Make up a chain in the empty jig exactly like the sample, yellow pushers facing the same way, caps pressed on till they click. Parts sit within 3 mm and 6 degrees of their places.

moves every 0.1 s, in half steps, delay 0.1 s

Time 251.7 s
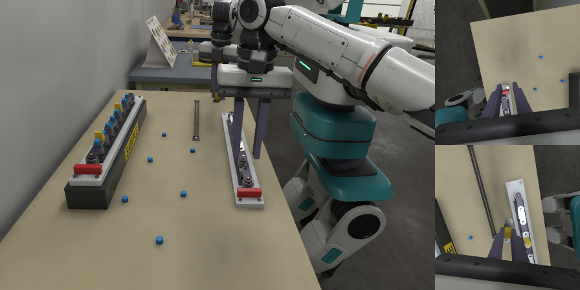C528 R510582491500600501594500465017e530507562 L521574379500600499400500496029e577528334

R534456396497516501500
R528464415499514502500
R520476440500510500500
R509488469498504499500
hold
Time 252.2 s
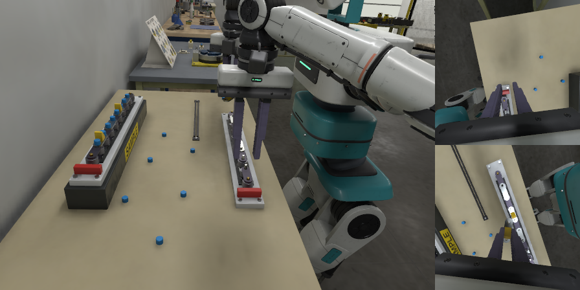C528 R517573471500600501589500455017e527500544 L521574379500600499400500496029e577528334

R500498500
R500500500
B500500501
B500500508
B500500520
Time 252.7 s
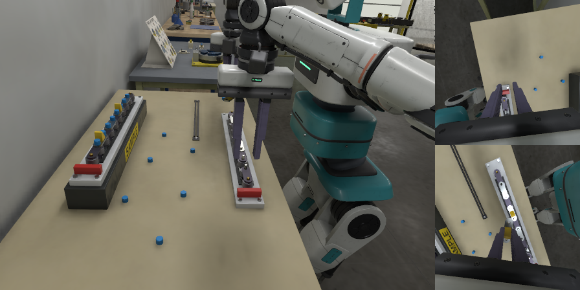C528 R517573471500600501589500455017e527500545 L521574379500600500400500495029e577528334

B500500534
L501500498 B500500547
R501500498 B500500558
L503500499 B500500565
B500500569
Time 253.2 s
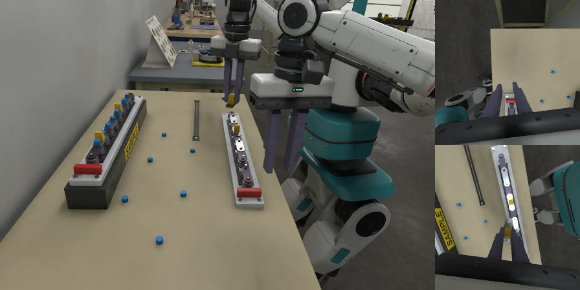C528 R518573453500600501596500474017e514500527 L541574364500600500403500476029e605528331

B500500570
B500500569
L500500500 B500500564
B500500556
B500500546
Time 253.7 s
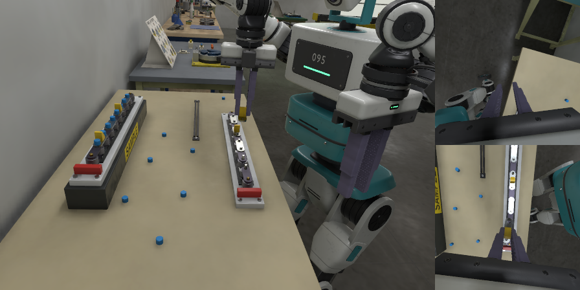C528 R525573431500600501600500499017e502500502 L570574351500600500412500452029e640528335

B500500534
B500500520
L497500501
hold
L497500501
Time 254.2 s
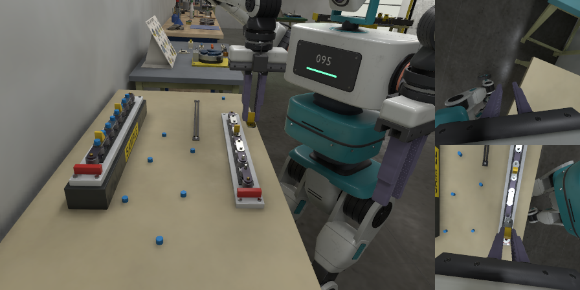C528 R528573426500600501600500506017e500500495 L578574349500600500416500446029e649528338

hold
hold
R500526500
R499558502
R497588501
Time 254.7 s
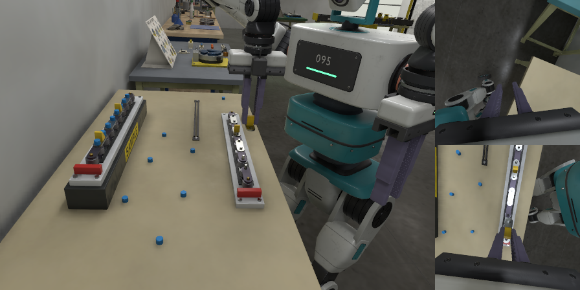C528 R528578426500600501600500506017e499500495 L577574349500600500416500446029e648528338

R497602501498502499500
R499590502
R501564503
R500532500
R500508500
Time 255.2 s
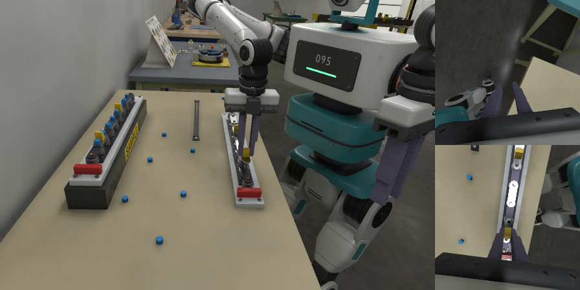C528 R527600426500600500600500505017e495511490 L577574349500600500416500446029e648528338

hold
hold
R500500500
R498504499e504494497
R498506499499498502500e504494497
R501506498
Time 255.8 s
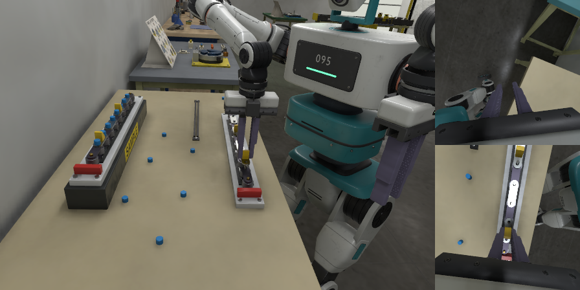C528 R527601426500600500600500505017e495510490 L577574349500600500416500446029e648528338

R501508498
R500510500
R500508500
R500508500
R500510500
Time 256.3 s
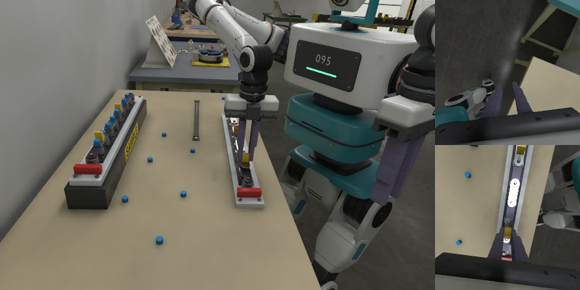C528 R527603426500600500600500506017e495511490 L577574349500600500416500446029e648528338

R500510500
R500508500
hold
hold
R500502500500500500510
R500502500500500500508
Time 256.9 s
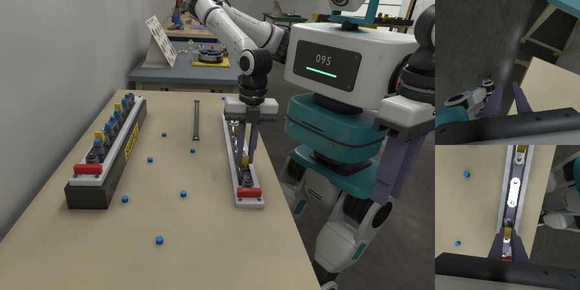C528 R527605426499600500600501506017e495512489 L577574349500600500416500446029e648528338

hold
hold
hold
hold
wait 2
R500466500
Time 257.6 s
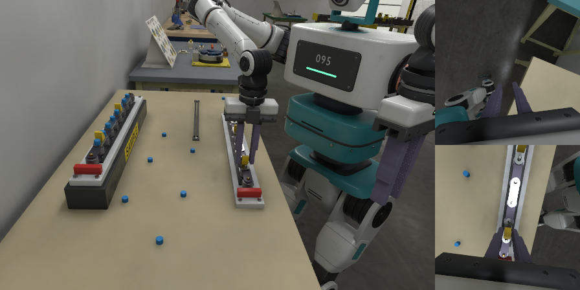C528 R527605426499600500600501506025e495512489 L577574349500600500416500446029e648528338

R496432498
R476422485
R452434471500500500506
R427476453
R409520441
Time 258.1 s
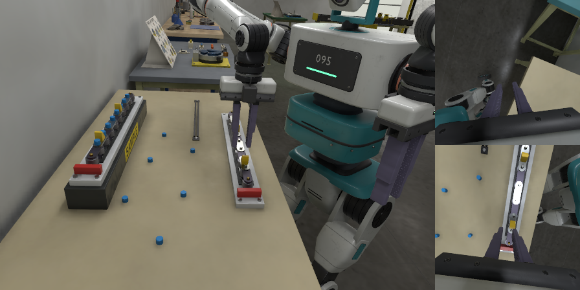C528 R522590423499600500600501506025e496508492 L577574349500600500416500446029e648528338

R397544433e496544455
R394552431500502500500e503548447
R402556438
R417558448
R448564466
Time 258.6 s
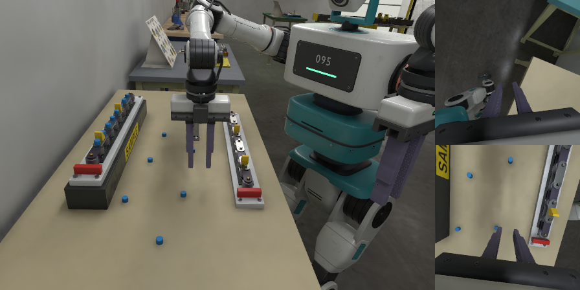C528 R492601405501600501600499505031e496523477 L577574349500600500416500446029e648528338

R477564484
R494542495
hold
hold
hold
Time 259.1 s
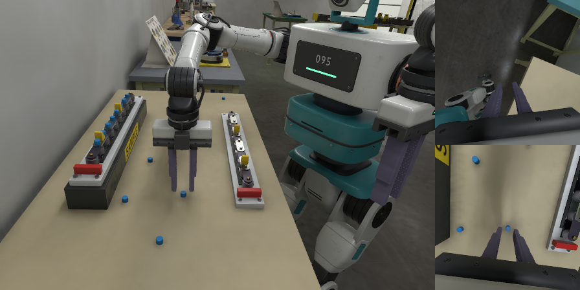C528 R488612401500600500600500505031e496529474 L577574349500600500416500446029e648528338

R499520502
R499536502
R502528501
R500510500
R500502500499498502500
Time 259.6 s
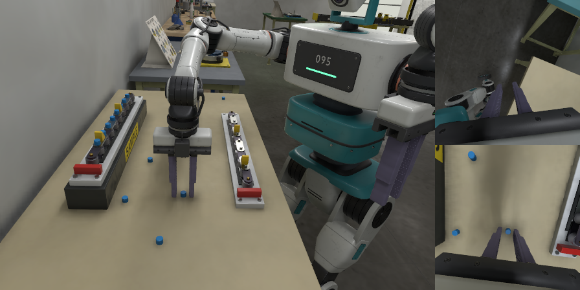C528 R488617402500600500600500505031e496531474 L577574349500600500416500446029e648528338

R500502500
R500500500500500500500
R500500500500500500469
R501500498500500500500
R500500500
hold
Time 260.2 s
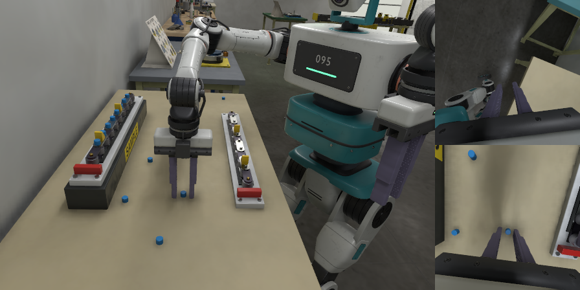C528 R488617402499600500600501505026e496531474 L577574349500600500416500446029e648528338

hold
hold
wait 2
R505478503
R514458507
R538452518
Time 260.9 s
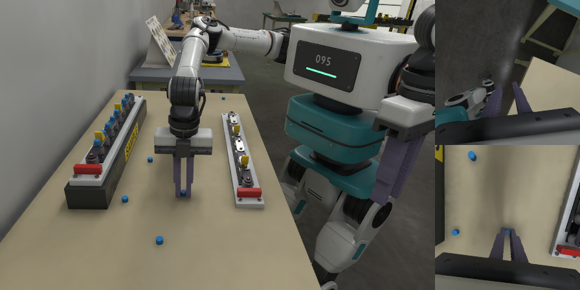C528 R488615402499600500600501505014e495530475 L577574349500600500416500446029e648528338

R566458530
R583454539
R596448545e504442531
R599446547
R598450546
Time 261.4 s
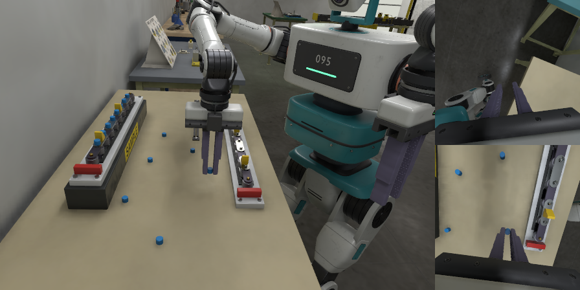C528 R509600412498600499600502505014e496514484 L577574349500600500416500446029e648528338

R585472540
R568496533
R542524519
R517542507
R504534502
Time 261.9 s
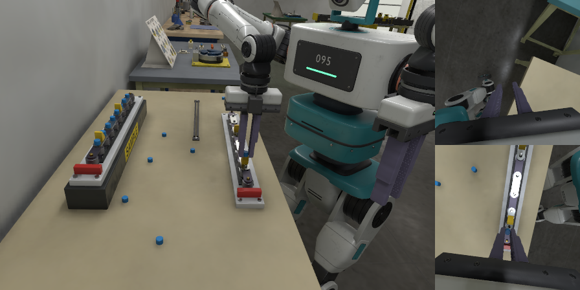C528 R527597420499600499600501505014e497510486 L577574349500600500416500446029e648528338

hold
hold
hold
R500502500
R500504500501502498500
R503508499
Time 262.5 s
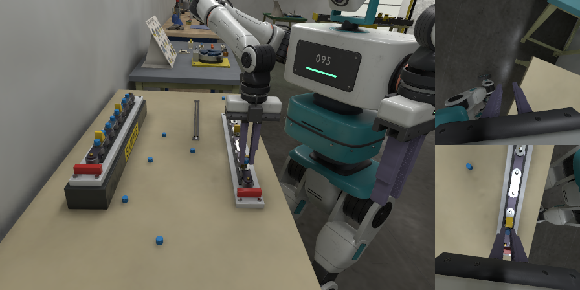C528 R527602420499600500600501505014e496512485 L577574349500600500416500446029e648528338

R502510501
R500510500
R500508500
R500508500
R500510500
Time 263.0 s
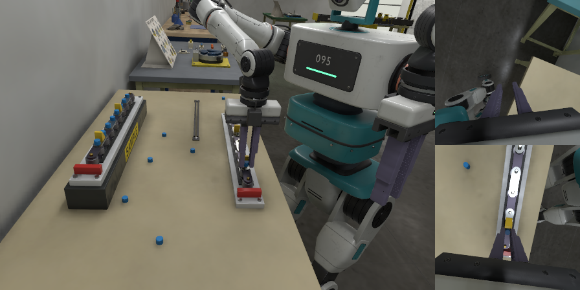C528 R528604420500600500600500504014e496514484 L577574349500600500416500446029e648528338

R500510500
R500510500
R500514500
R500516500
R500518500
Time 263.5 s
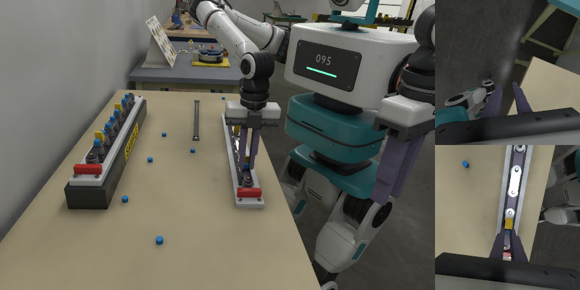C528 R528605420500600500600500505014e496514484 L577574349500600500416500446029e648528338

hold
R500514500
R500508500
R500504500
R500498500
R500496500
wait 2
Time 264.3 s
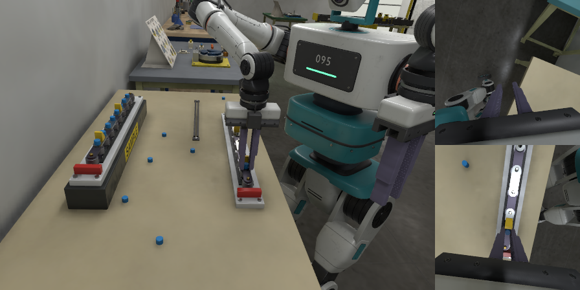C528 R528605420500600500600500505014e496514484 L577574349500600500416500446029e648528338

R500496500500500500510
R500496500500500500508
hold
hold
hold
hold
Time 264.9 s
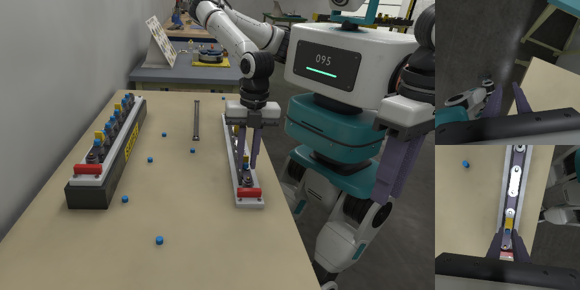C528 R528605420500600500600500505022e496514484 L577574349500600500416500446029e648528338

hold
hold
R500472500e505480507
R496444503
R477436509
R453448516500500500509
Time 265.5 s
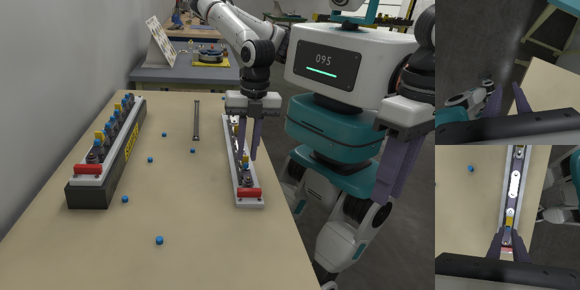C528 R526595421500600500600500505022e497509488 L577574349500600500416500446029e648528338

R424480524
R405512532
R393528537
R386530538
R386532538e482528547
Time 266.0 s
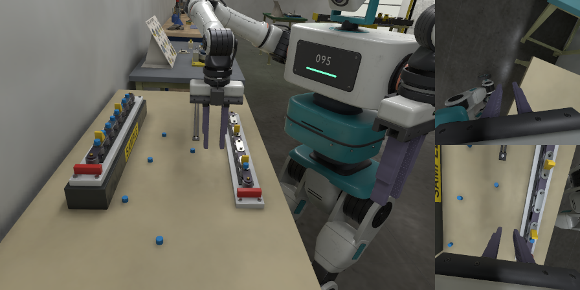C528 R499597430500600500600500505031e490515503 L577574349500600500416500446029e648528338

R385532539e487526538
R383532538e489528530
R386530538
R396528536
R409526532
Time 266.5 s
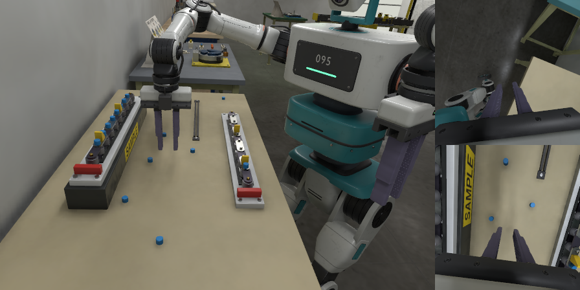C528 R468605441501600500600499505031e487523512 L577574349500600500416500446029e648528338

R438530520
R469534508
R487522502
hold
hold
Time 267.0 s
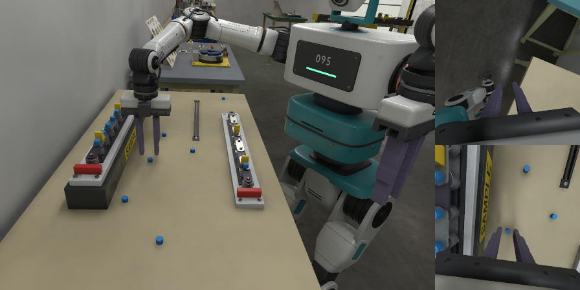C528 R459612444500600500600500505031e486528512 L577574349500600500416500446029e648528338

hold
R503518499
R503536499
R503530499
R501510498
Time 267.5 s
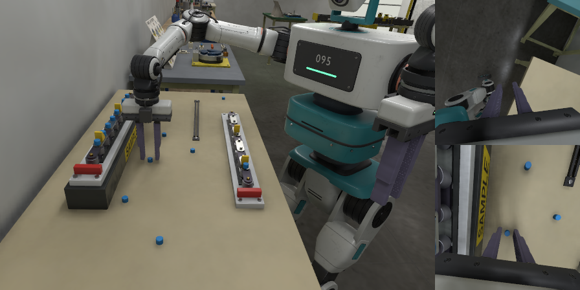C528 R459617444500600500600500505031e486530511 L577574349500600500416500446029e648528338

R500502500
R500500500500500500469
hold
R500500500
hold
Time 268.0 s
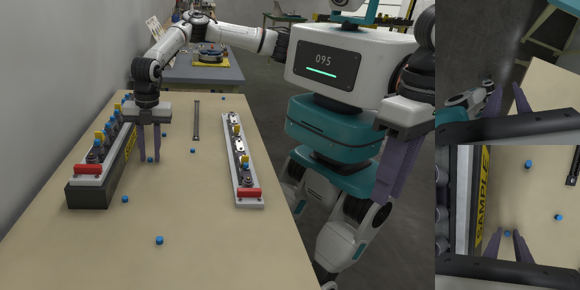C528 R459617444500600500600500505014e486530511 L577574349500600500416500446029e648528338

hold
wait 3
R507474499
R517450498
R548450494
R584462490e508464506
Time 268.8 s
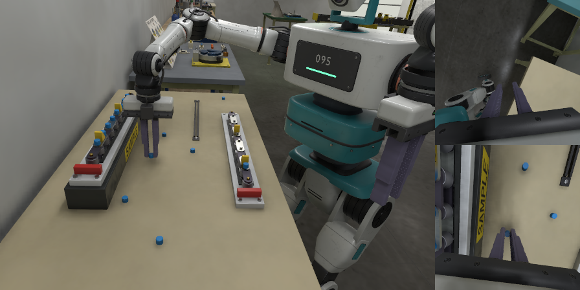C528 R462610443500600500600500504014e486526513 L577574349500600500416500446029e648528338

R609464485
R625462484
R633462483
R633462483
R633462483e517458464
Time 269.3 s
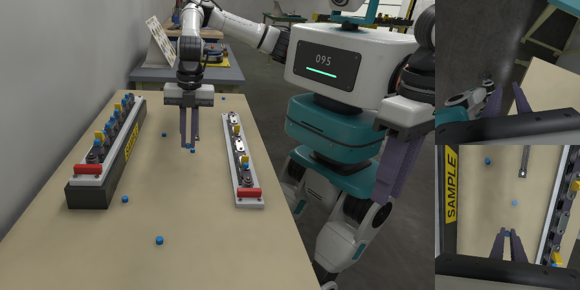C528 R495600439499600500600501505014e489515511 L577574349500600500416500446029e648528338

R629464481e521456455
R617478484
R596500489
R558530492
R525550495
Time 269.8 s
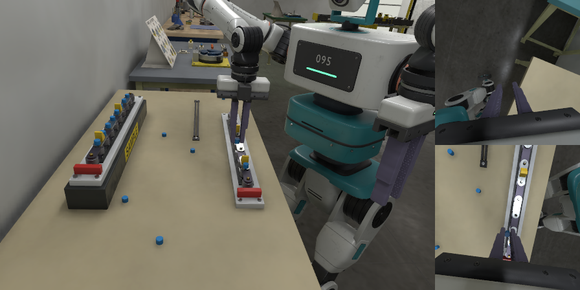C528 R525595434499600500600501505014e494508499 L577574349500600500416500446029e648528338

R508538497
hold
R500500500
hold
hold
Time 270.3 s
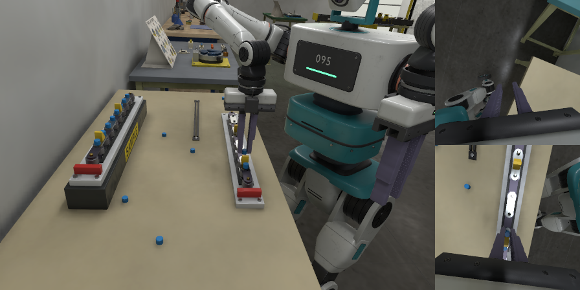C528 R527601434500600500600500505014e493511497 L577574349500600500416500446029e648528338

R498504499
R497506501
R497508501500498500500
R500510500
R500510500
